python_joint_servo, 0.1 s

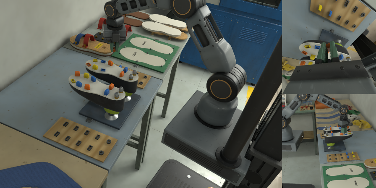R joints 2 37 81 0 62 -138, 587 -22 205, -1 0 -100, -70 -71 1, 11. Torso joints 546. Base. Camera -41 811 830, 36 -67 -65, -83 -55 10
arm.servo_j([0.040, 0.640, 1.422, -0.002, 1.089, -2.406])
arm.gripper.move(0.011)
torso.move(0.546)
base.move(0.000, 0.000, 0.000)

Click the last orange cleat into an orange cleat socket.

arm.servo_j([-0.054, 0.681, 1.282, -0.003, 1.188, -2.547])
arm.gripper.move(0.000)
